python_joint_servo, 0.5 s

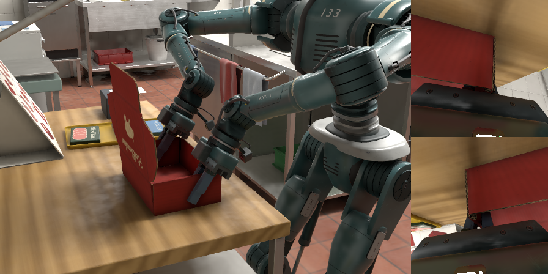R joints 87 37 -113 116 39 -70 98, 486 -134 40, 58 -3 -82, 5 100 0, 10. L joints 89 31 -116 110 41 -64 96, 501 99 28, 57 -3 -82, 5 100 0, 15. Torso joints 426. Base. Camera 930 996 523, -43 -84 -34, -89 46 0
right.servo_j([1.518, 0.645, -1.964, 2.021, 0.680, -1.225, 1.714])
right.gripper.move(0.010)
left.servo_j([1.548, 0.533, -2.020, 1.919, 0.715, -1.122, 1.676])
left.gripper.move(0.015)
torso.move(0.426)
base.move(0.000, 0.000, 0.000)

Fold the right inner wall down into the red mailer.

right.servo_j([1.453, 0.614, -1.980, 1.964, 0.621, -1.204, 1.732])
right.gripper.move(0.007)
left.servo_j([1.537, 0.534, -2.027, 1.909, 0.692, -1.111, 1.681])
